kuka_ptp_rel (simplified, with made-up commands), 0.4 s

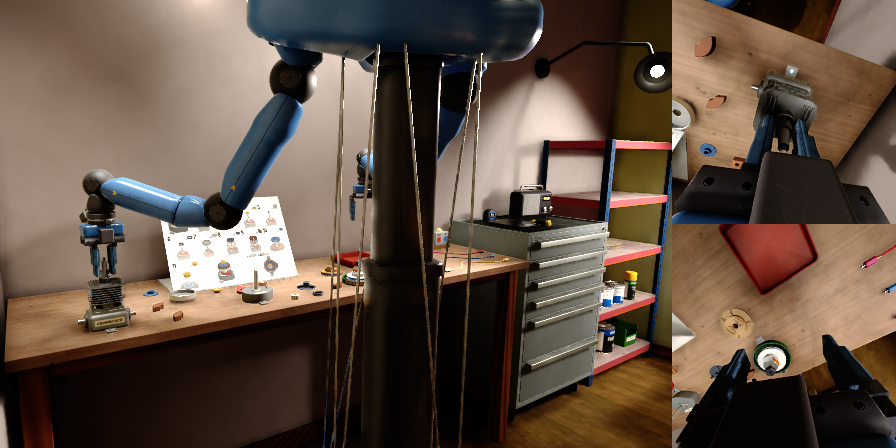R joints -8 37 73 0 -110 8, 636 -142 215, 0 0 -100, 0 -100 0, 94. L joints 75 23 85 0 -108 132, 210 690 151, 0 0 -100, -46 89 0, 28. Torso joints 825. Base. Camera -1098 384 464, 96 -23 -15, -23 -97 1

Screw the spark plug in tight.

L: PTP_REL {A1 -0.01, A2 -0.03, A3 0.09, A4 -0.01, A5 -0.03, A6 -0.16}
L: GRIP(0.0)
